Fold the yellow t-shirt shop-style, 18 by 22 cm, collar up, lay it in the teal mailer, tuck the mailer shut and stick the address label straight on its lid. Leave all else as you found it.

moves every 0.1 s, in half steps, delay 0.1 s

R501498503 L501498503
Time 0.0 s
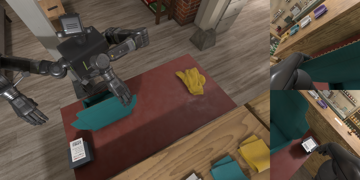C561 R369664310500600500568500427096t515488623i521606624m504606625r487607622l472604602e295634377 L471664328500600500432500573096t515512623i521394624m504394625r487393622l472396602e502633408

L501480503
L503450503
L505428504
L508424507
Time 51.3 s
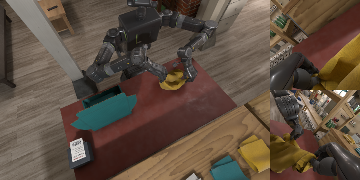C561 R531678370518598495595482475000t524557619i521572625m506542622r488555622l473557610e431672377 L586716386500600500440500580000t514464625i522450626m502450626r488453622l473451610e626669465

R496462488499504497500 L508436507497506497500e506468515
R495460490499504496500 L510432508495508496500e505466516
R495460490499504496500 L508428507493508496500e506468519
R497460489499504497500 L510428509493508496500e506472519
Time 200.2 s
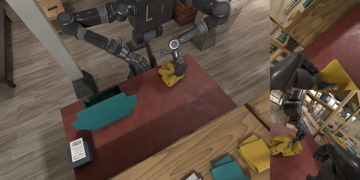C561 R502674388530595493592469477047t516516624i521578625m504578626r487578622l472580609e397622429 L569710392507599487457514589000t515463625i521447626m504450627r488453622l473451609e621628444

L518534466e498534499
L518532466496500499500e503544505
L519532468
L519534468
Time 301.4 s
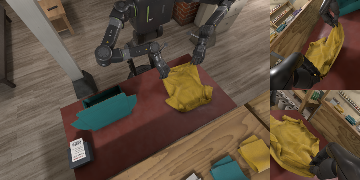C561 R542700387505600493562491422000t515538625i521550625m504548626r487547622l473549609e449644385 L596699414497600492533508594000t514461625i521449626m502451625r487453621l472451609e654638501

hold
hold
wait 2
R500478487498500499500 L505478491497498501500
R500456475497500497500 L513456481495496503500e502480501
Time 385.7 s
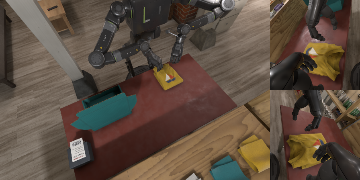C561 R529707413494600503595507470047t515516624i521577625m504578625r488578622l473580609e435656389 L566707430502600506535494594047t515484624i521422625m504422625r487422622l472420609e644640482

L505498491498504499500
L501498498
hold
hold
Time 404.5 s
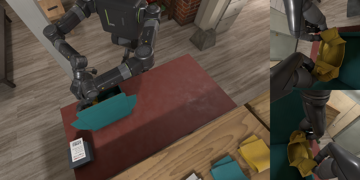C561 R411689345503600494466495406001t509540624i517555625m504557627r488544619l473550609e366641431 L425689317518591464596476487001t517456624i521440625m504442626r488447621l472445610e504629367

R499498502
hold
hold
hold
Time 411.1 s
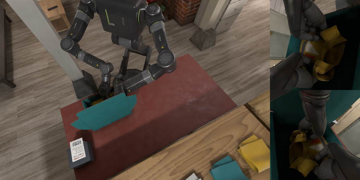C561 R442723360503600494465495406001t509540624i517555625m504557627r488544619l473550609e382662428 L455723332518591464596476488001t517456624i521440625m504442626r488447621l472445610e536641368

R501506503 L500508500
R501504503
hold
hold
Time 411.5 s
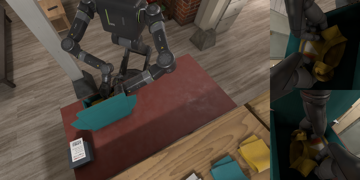C561 R442724360503600494465495406001t509540624i517555625m504557627r488544619l473550609e383663428 L455724331518591464596476487001t517457624i521440625m504442626r488447621l472445610e535641368

hold
Rt510532484i503482492m500488494r500503501l499502500 Lt502472485i499517494m500509496r500498500l500498500
Rt508514494i503494497m500498498r499512502l498509501 Lt500490494i499507497m500501498r500492501l500493500
Rt506492500i503510500m500508499r499522502l499519501 Lt498511499i500495499m500492499r500487500l500487500
Rt505484500i501515500m500511499r500518502l500519500 Lt498519500i500491500m500489499r500490500l500485500
Rt504481501i501515500m500511499r500513500l501510499 Lt498521501i500489501m500489500r500491499
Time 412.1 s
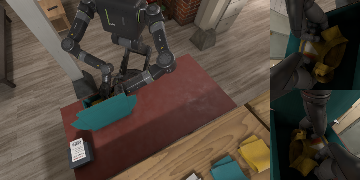C561 R442725360503600494465495406007t513538623i520559625m504562626r488558621l471562610e383663428 L455724331518591464596476487007t516461623i521439624m504438625r488438622l472436610e535641368

Rt502487501i501512500m499508499r500513500l501506499 Lt499515501i500489502m500494501r500493500
Rt500496500i501508500m499505499r500512500 Lt500505500i500490501r500495500
Rr500510500 L497502503500502500500t500499500i500490501m500500501
Ri500502500r500506500 L497502503i500490501m500501500
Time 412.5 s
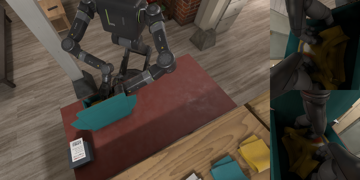C561 R442725360503600494465495406035t515523624i521573625m504574625r488572621l472571609e383663428 L456724331518591464596476488032t515478624i521433624m504430626r488430621l472429610e535641368

Rm500498500
Ri500499500m500497500r500501501 Li501491502
Rt501509499i500497500m501499500r500497501 Li501491502
Rt502521495i499491499m501497499r500494501
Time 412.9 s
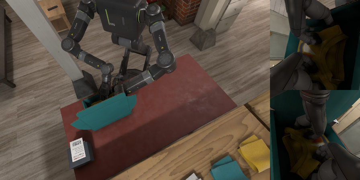C561 R442725360503600494465495406034t515524624i521574625m504572625r488576621l472572609e383663428 L456725331518591463596476487030t515476624i520431624m504430626r488430621l472429610e535641368

Rt500499500i500499500m500499500r500499500 Li501491502
Rt500498500i500499500r500495500l500498500
Rt500502500i500497500m500497500r500494500l500496500 Li501491502
Rt501513497i500493499m500496499
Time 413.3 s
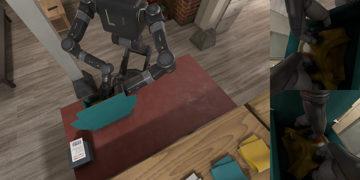C561 R442725360503600494465495406026t515530623i521570625m504571625r488571622l472571609e383663428 L456724331518591463596476487030t515476624i521431625m504430626r488430621l472429610e536641368

Rt501510498i500495499
Rt500502500i500498500m500498500r500498500l501498500 Li501490502
Rt499496502i500501501r500498500
Rt499494502i500502501r500498500l500498500
Rr500498500l500498500
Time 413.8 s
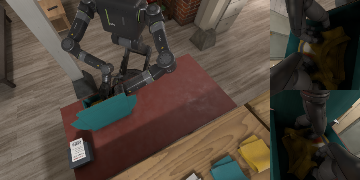C561 R442725360503600494465495406014t516538622i521565625m504567624r488565622l473567609e383663428 L456724331517591463596476487030t515476624i521431626m504430626r488430621l472429610e536641368

Rr500498500l500498500
Rt500498501m500499501
Rt500498501
hold
R497492501t500499500r500499500l500499500 L499496504i501490501
R499476502e493484496 L499480504
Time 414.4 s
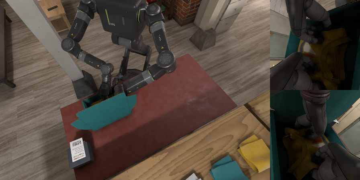C561 R442725360503600494465495406019t515533624i521566625m504567625r488563622l473564609e383663428 L456724331517591463596476487031t515476624i521431626m504430626r488430621l472429610e536641368

R499460502e492476493 L499464504i501490501
R499450504e490472492 L496452505i501494500
R500450506e492476493 L500448506i500501499
R503448505t500491501i500503501m500503500r500508500l500509500 L500446506i499507499
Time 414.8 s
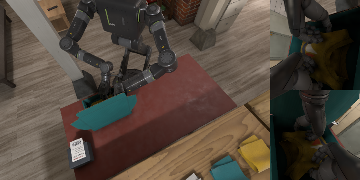C561 R442718360503600494465495406019t515533624i521566625m504566625r488562622l473563609e381658426 L456718331518591463596476487035t515476624i522421627m504430626r488430621l472429610e537637368

R506446508 L506444508i499508499
R507444511i500503500 L509444511i499506500e518468502
R508446520t500497500 L515446518
R511446525 L518446521i500502500
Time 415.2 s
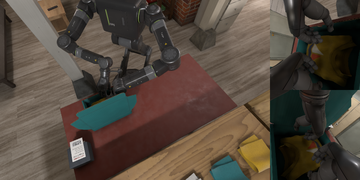C561 R443709361503600494465495406029t515525625i521569626m504569625r488569622l473572609e380655425 L457709332518591463596476487032t515476624i521429626m504430626r488430621l472429610e540633368

R514450528 L522450524
R518456529 L523454526
R519458532e503480490 L524458529
R519462532 L525462527
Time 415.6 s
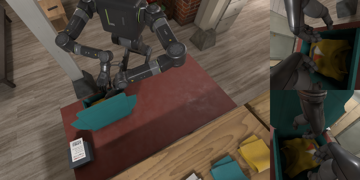C561 R446699366503600494465495406031t515524624i521570625m504569625r488570622l473572609e380651424 L461699337518591463596476487031t515476624i521431626m504430626r488430621l472429610e548628370

R514470528 L520470523
R507482517 L512482514
hold
hold
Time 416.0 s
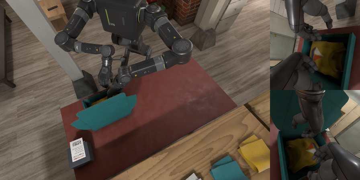C561 R449694370503600494465495406031t515524624i521570625m504569625r488570622l473572609e381649423 L465694340517591463596476487031t515476624i521431626m504430626r488430621l472429610e552626371

hold
hold
L499498504
L498498506
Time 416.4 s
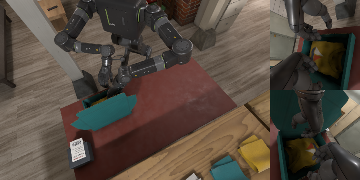C561 R449694370503600494465495406031t515524624i521570625m504569625r488570622l473572609e381649423 L465694340518591464596476487031t515476624i521431626m504430626r488430621l472429610e552626371

L496498505
hold
hold
hold
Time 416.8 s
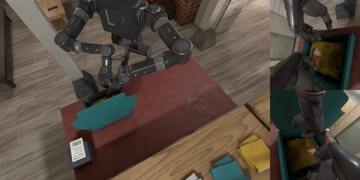C561 R449694370503600494465495406031t515524624i521570625m504569625r488570622l473572609e381649423 L464694340518591464596476487031t515476624i521431626m504430626r488430621l472429610e551626371

R494486504498500499500t500498500i500502500m500502500r500502500l500502500 L505488510504492506500t500502500i500497500m500498500r500498500l500497500
R488474504t500494500i500506500m500506500r500507500l500506500 L511478518510484509500t500506500i500494500m500494500r500494500l500493500
R484462505496500499500m500506500r500506500 L515470524513478513500
R484462505 L515470526513478513500
R482462505496500499500 L515472526515478513500e532490517
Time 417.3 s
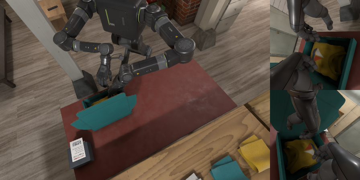C561 R447690370504600492465494406041t515519624i521575625m504575625r488576622l472578609e378647424 L467691344515594471598483496041t515481624i521425626m504425626r488425621l472422610e557625374

R480462504 L515472524515478513500
R480460504496502499500 L515470524515476513500
R479462506 L517474525517476514500
R480458504496502499500 L517472525516476516500
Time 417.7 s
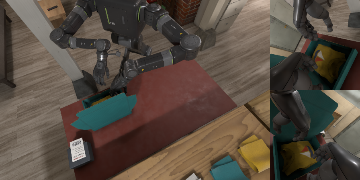C561 R444683371504599491465493407042t515518624i521576625m504576625r488576622l472578609e376644425 L469687348511597481599490507042t515482624i521425626m504424626r488424621l472422610e562624376

R480456504 L520470523516474516500
R477456505496500499500 L520470521518472516500
R477454507497500497500 L521470519518472516500
R475454506 L524474516518472516500
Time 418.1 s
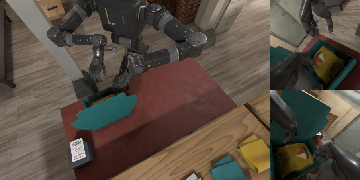C561 R440675371505599488464491407042t515518624i521576625m504576625r488576622l472578609e371640427 L473681353502600494597500526042t515482624i521425626m504424626r488424621l472422610e571624383

R477450505496502499500e479470506 L525474514520472517500
R477450505 L525474513519470519500e541504535
R477450505496502499500 L527476513519470519500
R477448505496500499500 L527472513519470519500
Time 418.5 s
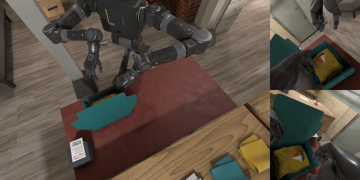C561 R435666371506599487463489408042t515518624i521576625m504576625r488576622l472578609e368634429 L478677355490599506589507545042t515482624i521425626m504424626r488424621l472422610e579625389

R475452506496500499500 L525476513520470517500
R475452506496500499500 L526478511520470517500
R475452505496502499500 L526478511518472516500
R477452505496502499500 L525480513518472516500
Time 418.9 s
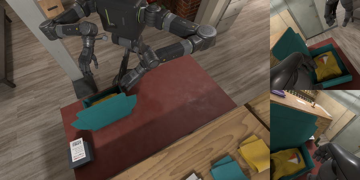C561 R431657372507598484463487408042t515518624i521576625m504576625r488576622l472578609e364631431 L482672358476596515577510563042t515482624i521425626m504424626r488424621l472422610e586626397

R477452505496502499500 L523480512518472516500
R477454505497500497500 L523482512518472516500
R477456505497500497500 L522482509518474516500
R480458504496500499500 L520484509516474516500
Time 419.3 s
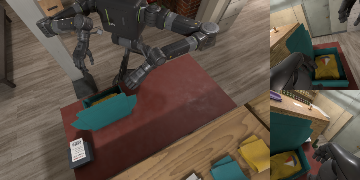C561 R427649372507598482462486409042t515518624i521576625m504576625r488576622l472578609e362628433 L486669359464591520565510575042t515482624i521425626m504424626r488424621l472422610e590627403

R480458504 L518484508516476516500
R480460504498502499500 L518486508516476516500
R480460504496502499500 L518488510515478513500
R480462504e489476513 L518488510515478513500
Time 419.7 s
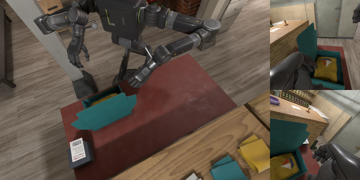C561 R423640373508598480461485409042t515518624i521576625m504576625r488576622l472578609e360624436 L490666361449583522549507587042t515482624i521425626m504424626r488424621l472422610e595628412

R480464504496500499500e489480513 L516488508515478513500
R482464505e490484511 L515490507515478513500
R484468505e493488508 L515494507513480511500
R489476503498500499500 L509492505508486507500
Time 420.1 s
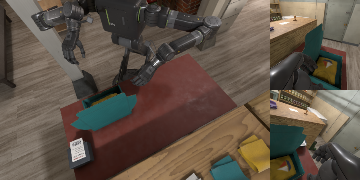C561 R420634373509597478461483409042t515518624i521576625m504576625r488576622l472578609e358620438 L493664362439576522536502593042t515482624i521425626m504424626r488424621l472422610e598629418

hold
hold
hold
hold
hold
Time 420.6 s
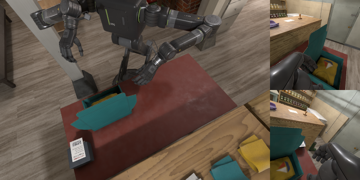C561 R419632373509597477461482410042t515518624i521576625m504576625r488576622l472578609e358620438 L494663363437574521532500595042t515482624i521425626m504424626r488424621l472422610e598629419

R497500501 L497500501
hold
hold
L498498499
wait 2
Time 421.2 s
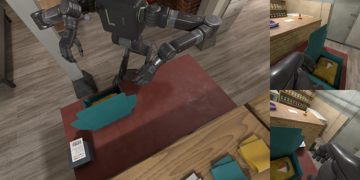C561 R419632373509597477461482410042t515518624i521576625m504576625r488576622l472578609e358620438 L494663362437574521532500595042t515482624i521425626m504424626r488424621l472422610e598629419

B501498502
B503493510
B507486521
B511478533
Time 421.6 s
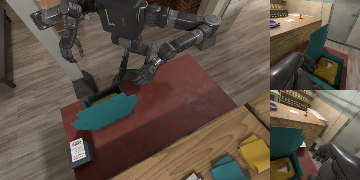C561 R420632372509597477464482409042t515518624i521576625m504576625r488576622l472578609e356620435 L495663363436574519529500596042t515482624i521425626m504424626r488424621l472422610e596629422

B515471543
B519465553
B523459562
B525455569
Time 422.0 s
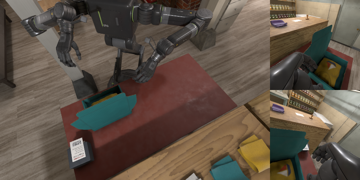C561 R418632364513597479477482404042t515518624i521576625m504576625r488576622l472578609e346620418 L494663366434574510515500599042t515482624i521425626m504424626r488424621l472422610e587629439

B527451576
B529449580
B531447582
B531446583
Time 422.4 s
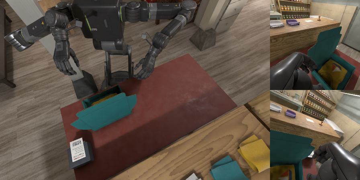C561 R421632352517597482499482402042t515518624i521576625m504576625r488576622l472578609e339620387 L494663371433574495492500600042t515482624i521425626m504424626r488424621l472422610e568629462

B530447582
B529448580
B529450577
B526454570
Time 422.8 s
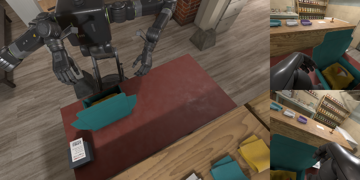C561 R425632339521597487522482404042t515518624i521576625m504576625r488576622l472578609e338620356 L492663375436574480470500595042t515482624i521425626m504424626r488424621l472422610e543629481

B523458564
B520463556
B516470546
L501498503 B512477535
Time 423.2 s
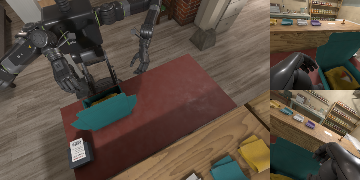C561 R430632331523597490536482408042t515518624i521576625m504576625r488576622l472578609e340620337 L490663376440575470456500590042t515482624i521425626m504424626r488424621l472422610e527629489

B508484524
R503498505 B504492512
hold
hold
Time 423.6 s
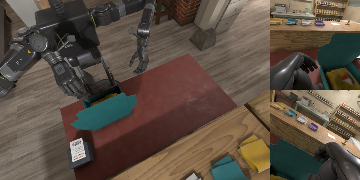C561 R432632329523597492542482411042t515518624i521576625m504576625r488576622l472578609e343620327 L490663377442575467450500587042t515482624i521425626m504424626r488424621l472422610e518629493

hold
hold
hold
R497500495
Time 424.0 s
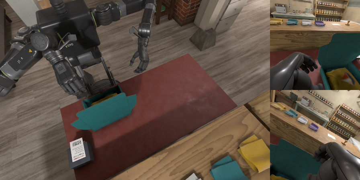C561 R432632329523597491541482411042t515518624i521576625m504576625r488576622l472578609e343620327 L490663378442574467450500587042t515482624i521425626m504424626r488424621l472422610e518629493

R511500480504500501500
R524502464505500504500
R533506452506500506500
R533510450506498506500
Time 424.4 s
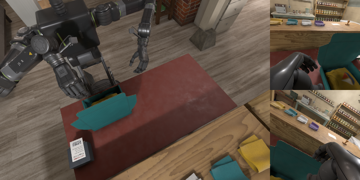C561 R436633324521598494542486410042t515518624i521576625m504576625r488576622l472578609e346620327 L490663378442574467450500587042t515482624i521425626m504424626r488424621l472422610e518629493

R531514449508498507500
R528518452509498505500
R526522460509500505500
R521526469509500505500
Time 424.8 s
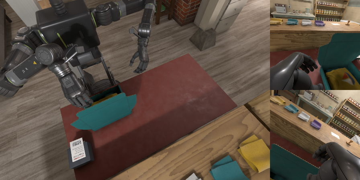C561 R442636315516599500544493410042t515518624i521576625m504576625r488576622l472578609e351622327 L490663378442574467450500587042t515482624i521425626m504424626r488424621l472422610e518629493

R516530478507500504500
R509536484505500504500
R505542491503500503500
R502548494e498520499
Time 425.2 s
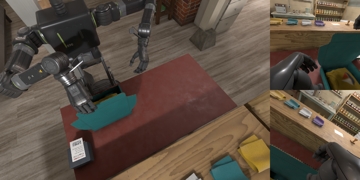C561 R445643312513599505544498410042t515518624i521576625m504576625r488576622l472578609e353625327 L490663378442574467450500587042t515482624i521425626m504424626r488424621l472422610e518629493

R499550496502500501500e496522499
R499546496502500501500e492522499
R498534499
hold
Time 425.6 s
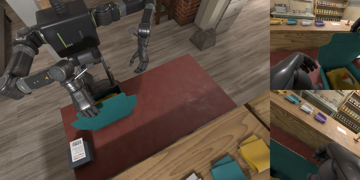C561 R445652311512599506544500410042t515518624i521576625m504576625r488576622l472578609e353629327 L490663378442574467450500587042t515482624i521425626m504424626r488424621l472422610e518628493

hold
hold
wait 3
R498496499
hold
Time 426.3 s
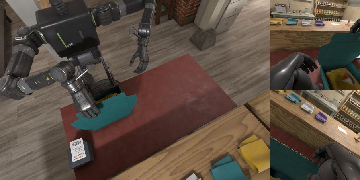C561 R445652311512599506544500410042t515518624i521576625m504576625r488576622l472578609e353629327 L490663378442574467450500587042t515482624i521425626m504424626r488424621l472422610e518628493

hold
R497498501
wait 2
R497500501t500506500i500495500m500495500r500495500l500496500
R497502501
Rt500506500i500495500m500495500r500494500l500496500
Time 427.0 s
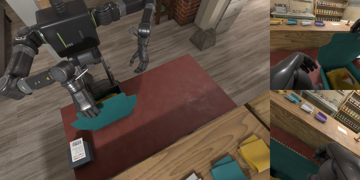C561 R446652311512599506544500410038t515521625i521574625m504573626r488574622l472576609e353629327 L490663378442574467450500587042t515482624i521425626m504424626r488424621l472422610e518628493

Rt500505500i500495500m500495500r500494500l500495500
Rt500504500i500495500m500495500r500494500l500495500
Rt500504500i500495500m500495500r500494500l500495500
Rt500505500i500495500m500494500r500494500l500495500
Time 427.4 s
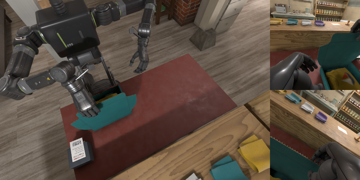C561 R446653311512599506544500410025t515527625i521567625m504567626r488566622l472570609e353629327 L490663378442574467450500587042t515482624i521425626m504424626r488424621l472422610e518628493

Rt500505500i500495500m500494500r500494500l500495500
Rt500505500i500495500m500494500r500494500l500495500
Rt500505500i500495500m500494500r500494500l500494500
Rt500505500i500495500m500494500r500494500l500494500
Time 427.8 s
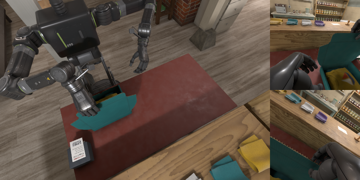C561 R446653311512599506544500410013t515532625i521561625m504560626r488559622l472564609e353629327 L490663378442574467450500587042t515482624i521425626m504424626r488424621l472422610e518628493

Rt500505500i500495500m500494500r500494500l500494500
Rt500505500i500495500m500494500r500494499l500494500
Rt500505500i500495500m500495500l500494500
Rt500501500i500494500r500499499l501495500
